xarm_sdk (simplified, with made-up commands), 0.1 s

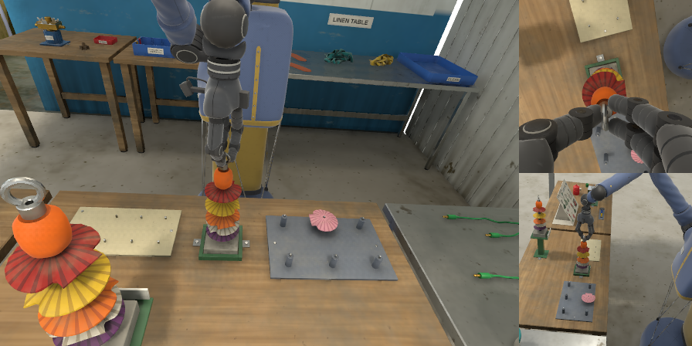R 824 -44 297, 0 0 -100, -96 29 0, 4, tips 0 -13 177, 15 12 179, -15 14 178. Base. Camera 1361 -14 655, -80 8 -60, 4 100 9
arm.set_servo_cartesian([824.3, -43.6, 297.1, -179.8, 0.3, -107.0])
arm.set_gripper_position(20)
arm.move_thumb(0.0, -12.9, 177.0)
arm.move_index(15.2, 12.2, 178.6)
arm.move_middle(-15.2, 14.0, 178.4)
base.move(0.0, 0.0, 0.0)

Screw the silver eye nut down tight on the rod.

arm.set_servo_cartesian([824.5, -43.0, 296.0, -179.9, 0.3, -129.9])
arm.set_gripper_position(1)
arm.move_thumb(0.0, -10.1, 175.8)
arm.move_index(15.2, 7.8, 178.2)
arm.move_middle(-15.2, 11.6, 177.4)
